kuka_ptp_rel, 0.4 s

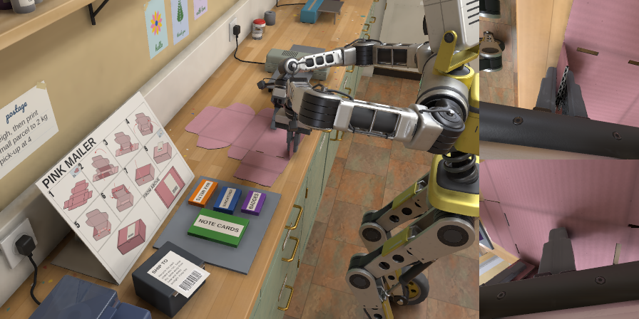R joints 73 26 -78 71 -75 63 -149, 536 -17 17, 1 63 -78, 10 -77 -63, 0. L joints 105 27 -114 100 -79 71 -23, 434 95 29, 0 0 -100, 100 -2 0, 9. Torso joints 372. Base. Camera 132 1244 862, 31 -74 -60, -92 -39 0

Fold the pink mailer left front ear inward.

R: PTP_REL {A1 0.04, A2 0.03, A3 0.01, A4 0.06, A5 0.01, A6 0.02, A7 0.04}
L: PTP_REL {A1 2.21, A2 -0.02, A3 0.43, A4 -1.15, A5 2.72, A6 1.72, A7 -2.48}
L: GRIP(18.7)
